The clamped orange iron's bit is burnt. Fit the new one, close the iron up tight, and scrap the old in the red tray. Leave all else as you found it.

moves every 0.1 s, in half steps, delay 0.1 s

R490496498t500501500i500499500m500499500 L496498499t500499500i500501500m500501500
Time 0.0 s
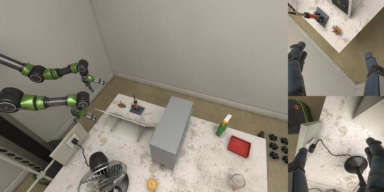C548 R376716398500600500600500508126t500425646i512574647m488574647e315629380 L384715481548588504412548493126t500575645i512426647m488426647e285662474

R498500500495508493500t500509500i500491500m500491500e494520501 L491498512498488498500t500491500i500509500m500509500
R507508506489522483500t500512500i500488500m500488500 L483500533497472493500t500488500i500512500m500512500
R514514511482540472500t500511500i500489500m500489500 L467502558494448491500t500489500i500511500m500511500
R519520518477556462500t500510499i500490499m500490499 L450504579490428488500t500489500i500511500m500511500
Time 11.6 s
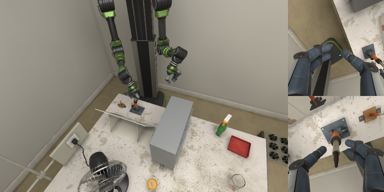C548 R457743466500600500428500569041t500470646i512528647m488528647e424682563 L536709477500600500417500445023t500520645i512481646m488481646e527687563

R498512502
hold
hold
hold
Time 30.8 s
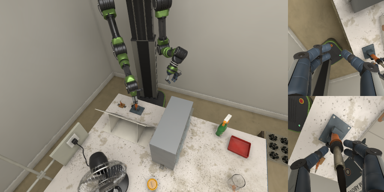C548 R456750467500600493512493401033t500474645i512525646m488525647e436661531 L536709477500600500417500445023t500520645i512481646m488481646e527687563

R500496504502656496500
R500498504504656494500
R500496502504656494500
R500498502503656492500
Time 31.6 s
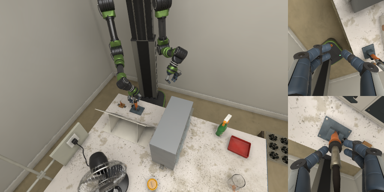C548 R456750467497600501400497497033t500474645i512525646m488525647e425676550 L536709477500600500417500445023t500520645i512481646m488481646e527687563

R502496502496630496500t500499500i500496500
R502496500496586496500t500500499i500495500m500496500
Rt500506498i500498499m500498499
Rt500510497i500496498m500496498
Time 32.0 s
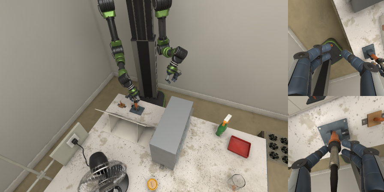C548 R457749467499600501423499564028t500474646i512520647m488519647e424681561 L536709477500600500417500445023t500520645i512481646m488481646e527687563

Rt500513496i500494497m500494497
Rm500494498
Rt500511497
R496498504498474500500t500510497i500495499
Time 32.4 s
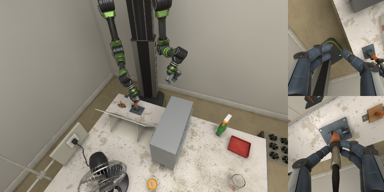C548 R457750467500600500428500569021t500479645i512518645m488516645e424682562 L536709477500600500417500445023t500520645i512481646m488481646e527687563

R496498504500430502500
R496500504500388502500m500496499
R496500504500360502500
R496498504500348502500
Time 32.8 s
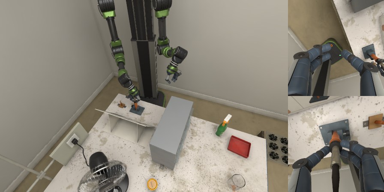C548 R457750467499600500412499548020t500479645i512518646m488515645e424680559 L536709477500600500417500444023t500520645i512481646m488481646e527687563

R498498504500344504500
R498498504500342504500
R498498506500342504500
R498498506500342502500
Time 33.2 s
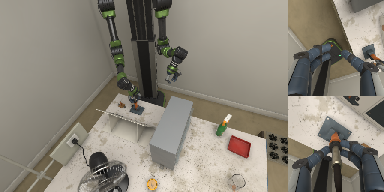C548 R457750467496600498405495470020t500479645i512518646m488515645e426674546 L536709477500600500417500445023t500520645i512481646m488481646e527687563

R496498506502342502500
R496498506502342502500
R496498506504342502500
R496498506504342502500i500493498
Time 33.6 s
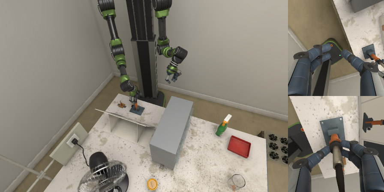C548 R456750467497600493458493410020t500480644i512518646m488515645e431666535 L536709477500600500417500445023t500520645i512481646m488481646e527687563

R496498506504342502500
R496498506504342502500
R496498506502342502500
R496498506502342502500
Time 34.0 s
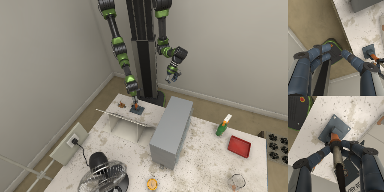C548 R456750467503600493539493408020t500480644i512519646m488516646e437661531 L536709477500600500417500445023t500520645i512481646m488481646e527687563

R496498506502340504500
R496498506502340506500
R496498506501342508500
R498498506501342510500
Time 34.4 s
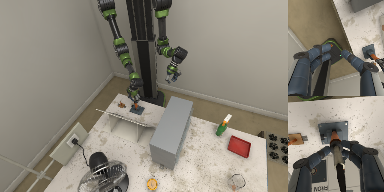C548 R456750466506600497594493467020t500481644i512519646m488517646e438667539 L536709477500600500417500445023t500520645i512481646m488481646e527687563

R499498508499342512500t500507498i500492497m500494498
R499498508497342510500
R497498508495342508500
R495498506495366506500t500504499i500497499m500497499
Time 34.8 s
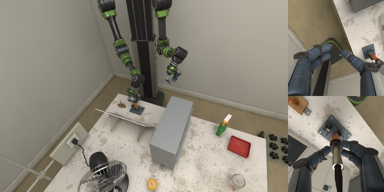C548 R457749466503600501588497548020t500480644i512518646m488516646e436675552 L536709477500600501417500445023t500520645i512481646m488481646e527687563

R495496506496410504500t500501499i500501500m500501500
R494498504496452502500t500499499i500502500m500502500
R494498504t500498499i500504500m500503500
Rt500498500i500504500m500504500
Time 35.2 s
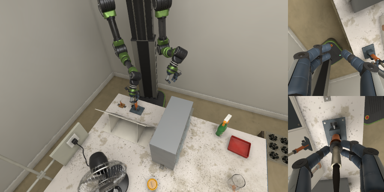C548 R457749467500600500548500588023t500478644i512519646m488518646e431680560 L536709477500600500417500444023t500520645i512481646m488481646e527687563

Rt500498500
hold
Rt500499501i500502501m500503501
Rt500499501m500503501
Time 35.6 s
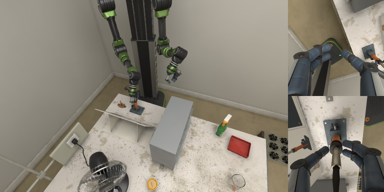C548 R456749467500600500545500589030t500475645i512523646m488522646e430681562 L536709477500600500417500445023t500520645i512481646m488481646e527687563

Rt500499501i500502501m500503501
Rm500502500
R500500500t500499500
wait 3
R498486500502500500500
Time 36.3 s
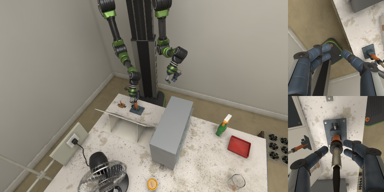C548 R456749467500600500545500589033t500474645i512525647m488525646e430680561 L536709477500600500417500445023t500520645i512481646m488481646e527687563

R498474500506500498500t500503500i500495500m500496500
R498460498508500495500t500504500m500495500
R496454498510500495500i500495500
R496454498510502495500t500504500i500495500m500495500
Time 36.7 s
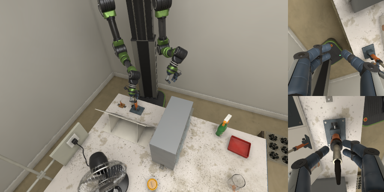C548 R456746466501600502545497589027t500477645i512521647m488521646e430680560 L536709477500600500417500445023t500520645i512481646m488481646e527687563

R496462500508502495500t500504500i500495500m500495500
R498474500506502498500t500504500i500495500m500495500
Rt500504500i500494500m500495500
Rt500504500i500494500m500495500
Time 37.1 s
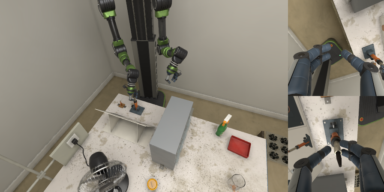C548 R456740466503600506546493589017t500481645i512516647m488516646e430680559 L536709477500600500417500445023t500520645i512481646m488481646e527687563

R498496502t500504500i500494500m500495500
Rt500504501i500494500m500495500
Rt500504501i500494500m500499500
Rt500504500i500499499
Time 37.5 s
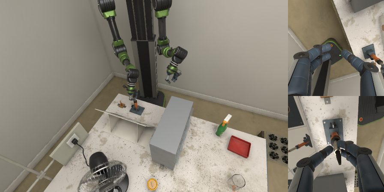C548 R456740466503600507546492589008t500486646i512510647m488512647e431679558 L536709477500600500417500445023t500520645i512481646m488481646e527687563

Rt500501499i500498499m500498499
Rt500504498i500496498m500494498
Rt500507497i500493497m500492497
Rt500508497i500492497m500491497
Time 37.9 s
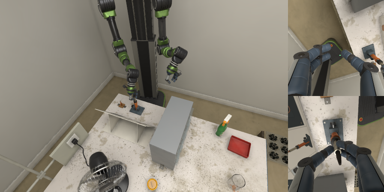C548 R456740466503600507546492589006t500487645i512508647m488512647e430679558 L536709477500600500417500445023t500520645i512481646m488481646e527687563

R498496502
R498490502i500495499
R498478502i500497499m500491497 L494498502
R498452502 L474502500500504498500
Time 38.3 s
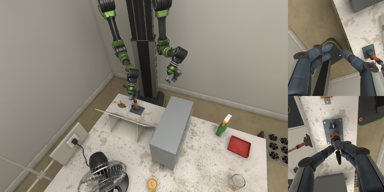C548 R456739466503600507546492589003t500488645i512505646m488511647e430679558 L536709477500600500417500445023t500520645i512481646m488481646e527687563

R498424502 L446504496500508498500
R498394502 L409510493502516496500
R496376506 L379512490502520494500
R486384523 L359514487503524492500
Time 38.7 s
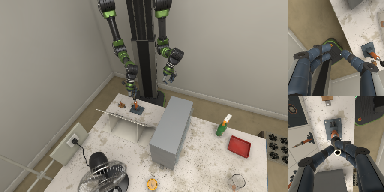C548 R456728466503600507546493589003t500488645i512506646m488511647e430679558 L527710476501600501414502449023t500520645i512481646m488481646e526687563

R471408544 L348516486501526492500
R453464570 L346516486501526492500
R443516587 L344516486502526494500
R439564591 L344516486502526494500
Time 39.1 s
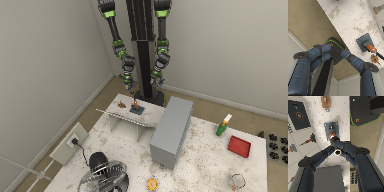C548 R452715472503600506546493589003t500488645i512506646m488511647e429681561 L505713473507600502408507461023t500520645i512481646m488481646e524686561

R444594583 L344516486502526494500
R455616568 L344516486502526494500
R466630551 L344518486502526494500
R475638536 L346520486504526494500
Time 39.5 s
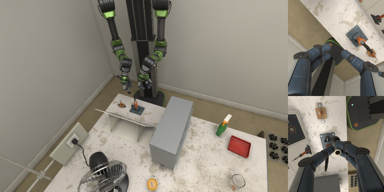C548 R443730484503600507546492589003t500488645i512506646m488511647e423685576 L481716471511599502404512474023t500520645i512481646m488481646e520685553

R482642528 L352526486504526494500
R489644519 L383538489502522496500
R493642515 L417548493
R497628510 L456540498
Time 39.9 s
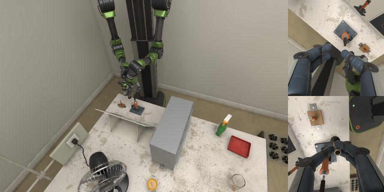C548 R440752488503600507546492589003t500488645i512506646m488511647e421686582 L459720468516599502402516487023t500520645i512481646m488481646e511682543

R500608506 L480524502
R500582504
R502558504
R500534502 L500500502500500500500
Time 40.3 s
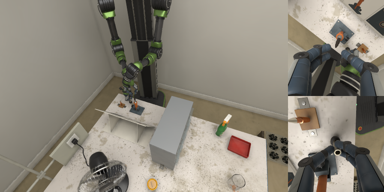C548 R440769489503600507546492589003t500488645i512506646m488511647e421686579 L455724468515599502402516489023t500520645i512481646m488481646e508681542

hold
hold
hold
Ri500498500m500490496
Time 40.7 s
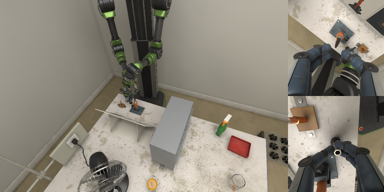C548 R440772489503600507546492589003t500488645i512505646m488511647e422686578 L455725468516599502402516489023t500520645i512481646m488481646e508681542

hold
hold
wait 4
Rt500504498i500499499m500495498 L502514504t500499500i500501500m500501500
Rt500501500i500499500m500499500 L502532504t500495499i500504499m500504499
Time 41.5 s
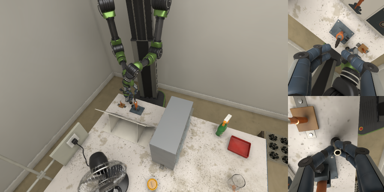C548 R440772489503600507546492589003t500488645i512506647m488511647e422686578 L455725468516599502402516489023t500520645i512481646m488481646e508681542

Rt500498500i500502500m500502500 L504556504t500499500i500501500m500501500
Rt500497500i500503500m500503500 L504570502t500496499i500503499m500503499
Rt500496500i500505500m500504500 L504570502t500496501i500504501m500504501
Rt500492500i500513500m500508500 L502560502
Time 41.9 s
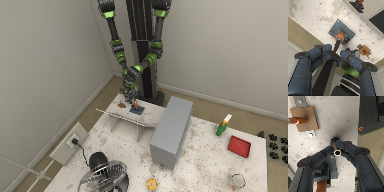C548 R440772489503600507546492589008t500486645i512507646m488513647e422686578 L456733468516599502402516489017t500517645i512483646m488483646e509682543

Rt500491500i500516500m500509499 L502538502498502500500t500497501i500504501m500504501
Rt500494500i500512500 Lt500495500i500505500m500505500
Ri500506500m500503500 Lt500494500i500506500m500506500
L500502504500500500500t500494500i500502500m500506500
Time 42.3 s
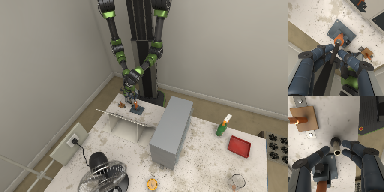C548 R440772489503600507546492589027t500477645i512521646m488522646e422686578 L456739468516599501402516489007t500512646i512487647m488488647e509682543

Lt500500499m500506499
Lt500497498i500504498m500502499
Lt500495497i500508497m500502498
Lt500491497i500510497m500504498
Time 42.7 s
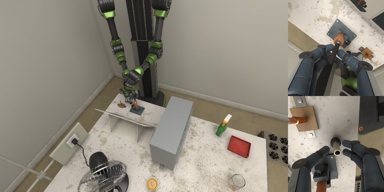C548 R440772489503600507546492589028t500477645i512522646m488522647e422686578 L456739468516599502402516489003t500510645i512488647m488494646e509682543

Lt500491497i500510497m500504498
Li500510496
hold
Lt500493497
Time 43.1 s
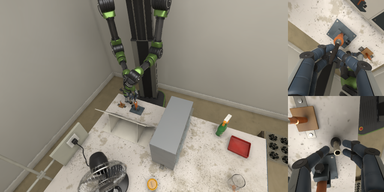C548 R440772489503600507546492589028t500477645i512522646m488522647e422686578 L456739468516599502402516489000t500508645i512488648m488497644e509682543

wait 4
R502498502
hold
hold
R502472502 L500472502
R498442500t500502500i500497500m500498500 L504446500
R477414492502498498500t500503499i500498499m500497499 L515422493496496500500
R448404482506498498500t500502500i500498500m500498500 L531422481490494503500
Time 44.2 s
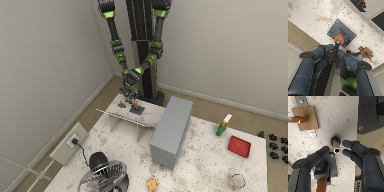C548 R440769489503600507546492589027t500477645i512522646m488522647e421686579 L456737468516599502402516489000t500508645i512488647m488497644e509682543

R415416471510500495500t500502500i500498500m500497500 L557458461480488504500
R395440462512500495500t500500501i500499501m500500501 L580502445474484506500
R403478464510500495500t500502500i500498500m500498500 L593538432468480507500
R424508472t500499500i500500501m500501500 L601556430466478507500i500512495
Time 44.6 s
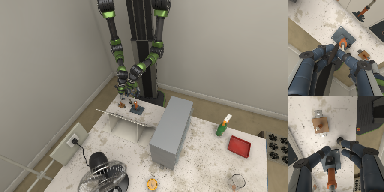C548 R430756485506599511545488588022t500480645i512519646m488519647e420686579 L463729463514599495402513483000t500508645i512488648m488497644e512683545

R455520486504500498500i500501500 L603562428464478507500
R477514494502500500500t500499500i500501500m500501500 L605564429464478505500
L605564429464478505500
L605568429464478505500
